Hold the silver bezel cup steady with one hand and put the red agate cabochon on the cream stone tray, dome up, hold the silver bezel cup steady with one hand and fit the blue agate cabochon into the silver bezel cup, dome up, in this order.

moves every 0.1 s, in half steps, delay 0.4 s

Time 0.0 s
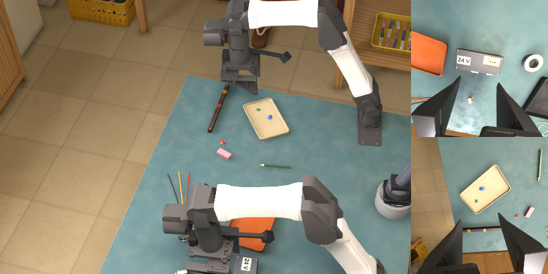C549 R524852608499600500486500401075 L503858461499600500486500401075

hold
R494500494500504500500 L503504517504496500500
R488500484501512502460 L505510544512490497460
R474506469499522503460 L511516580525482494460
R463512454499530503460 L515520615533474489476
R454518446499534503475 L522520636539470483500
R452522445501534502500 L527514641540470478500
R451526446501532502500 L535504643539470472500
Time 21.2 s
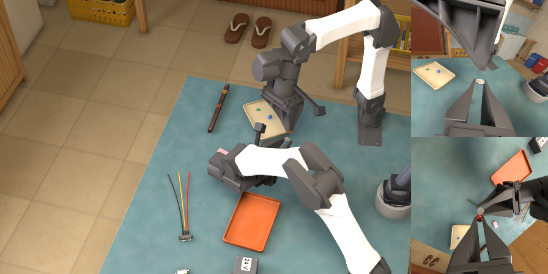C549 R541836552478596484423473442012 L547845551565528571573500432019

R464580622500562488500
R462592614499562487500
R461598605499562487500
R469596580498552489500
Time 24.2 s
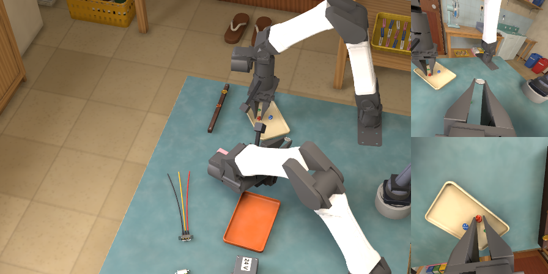C549 R525879601493600503406493533016 L547845551565528571573500432019

R505482501502502499506
R514472503505502497500
R522472505508504498500
R533482508510504497500
R538494509510504497500
R535504507508504498500
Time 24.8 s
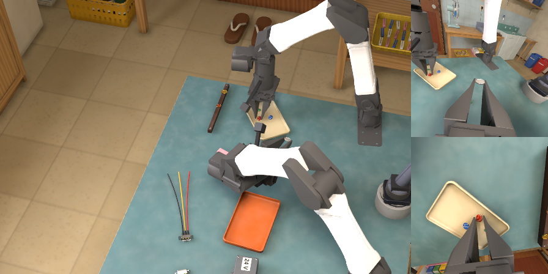C549 R526877601494600503406493533022 L547845551565528571573500432019

R521508504506504499500
R510508501504502500500
hold
R501500502
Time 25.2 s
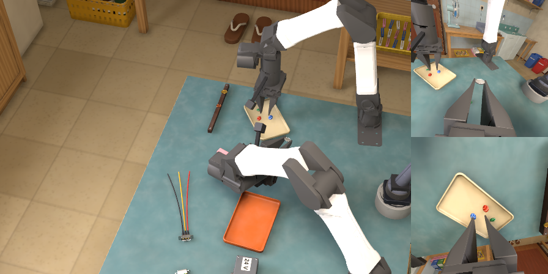C549 R532875602496600509407493535022 L547845551565528571573500432019

hold
hold
hold
R501508502500506500500
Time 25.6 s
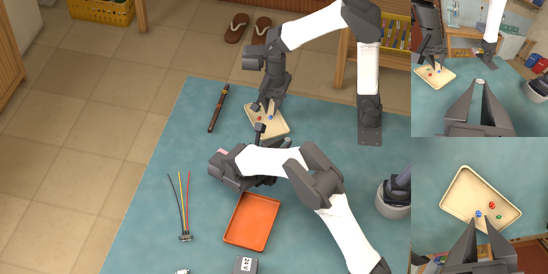C549 R534876602497599511407493536022 L547845551565528571573500432019

R504514502500512500500
R503518501
R501518502
R499516503
R500512500
R500508500
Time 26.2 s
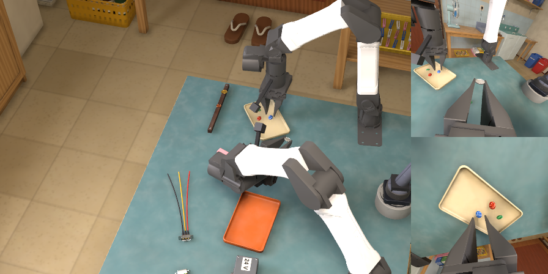C549 R535877602497599511409493540022 L547845551565528571573500432019

hold
hold
R498506501500502500489
hold
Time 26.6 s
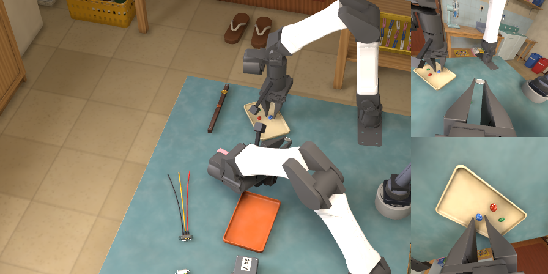C549 R535879602497599511409493540022 L547845551565528571573500432019

R501506502502500499500
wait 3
R503492501
R505474497502498499500
R507442484504486502500
R509418464508472505500
R514402438509456506500
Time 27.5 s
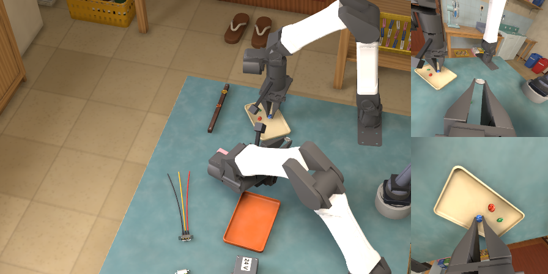C549 R534879602497599511409493541012 L547845551565528571573500432019

R519396416510446508500
R522400400511442510500
R523408391509440511500
R521418384507440512500
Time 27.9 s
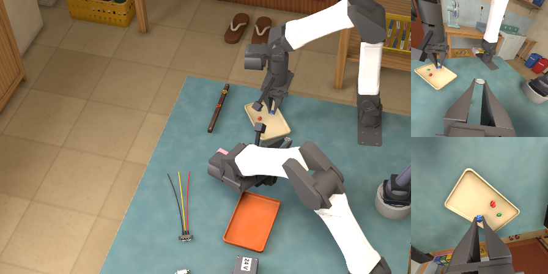C549 R535868598494599513405490530012 L547845551565528571573500432019

R521428380507438512500
R519440376507432515500
R515452379506428517500
R512474404502432515500
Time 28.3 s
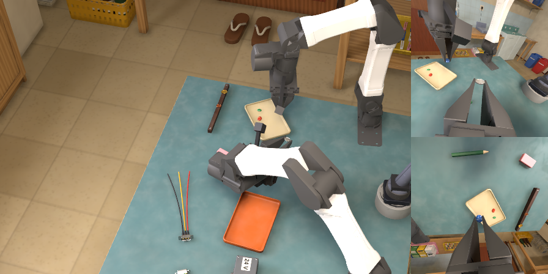C549 R539850578482597514402483493012 L547845551565528571573500432019

R507490435501444513500
R502500464501460509500
R498504480500474507500
R498504492499486503500
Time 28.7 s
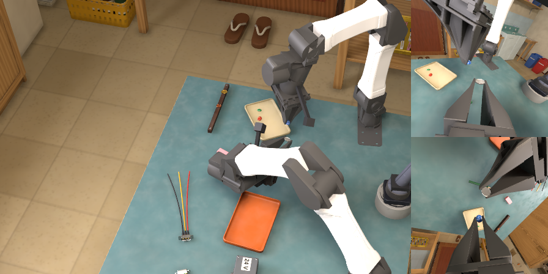C549 R541839556467594507416474451012 L547845551565528571573500432019

hold
hold
hold
hold
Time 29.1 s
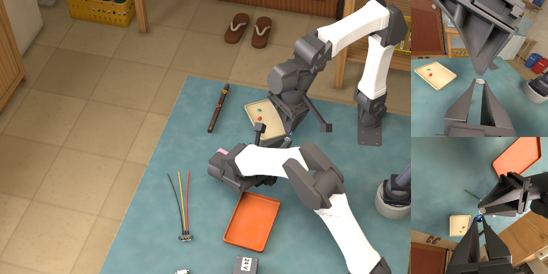C549 R542839549461592498432470433012 L547845551565528571573500432019

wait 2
R501494502499506498500
R502490508500516496500
R501488521500530493500
R499492540500544488500
R493508574499558487500
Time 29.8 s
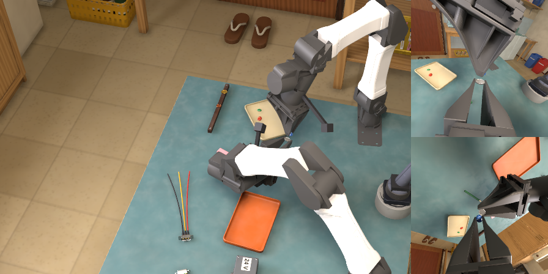C549 R542839549462592498432470433012 L547845551565528571573500432019

R489528605497568483500
R482548621495568484500
R477560624493566485500
R477570621493562488500
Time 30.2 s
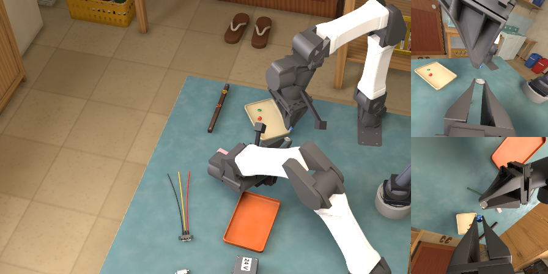C549 R541839559470595508412476458012 L547845551565528571573500432019

R480578615493562488500
R484590608490562487500
R486598600488562488500
R489594579488552491500
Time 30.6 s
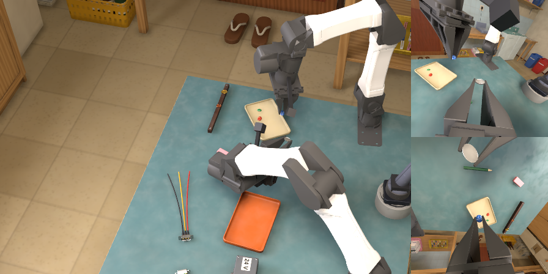C549 R537849579482597514402483494012 L547845551565528571573500432019

R495582557491538494500
R499564533495522496500
R502548520
R502528508
